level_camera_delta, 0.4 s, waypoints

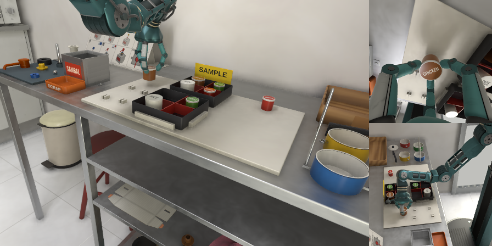R -116 239 899, 0 100 1, 76 0 -65, 46, tips 0 -31 152, 27 16 152, -27 15 152. Base. Camera 1173, 3 46 89, 100 -6 0

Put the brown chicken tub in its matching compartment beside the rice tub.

R556470385499559500485t500508497i489494496m511494496 B500500500
